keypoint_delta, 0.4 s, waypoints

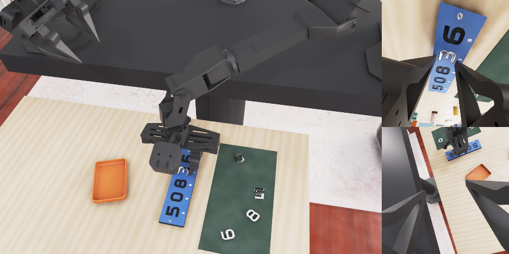R -227 373 518, 55 81 -19, -32 -1 -95, 66. L -49 585 368, -3 98 -20, 97 -1 -24, 32. Camera 607, -4 77 64, 100 5 0

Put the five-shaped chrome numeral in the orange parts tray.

R500500500 L501492497500501502500501505
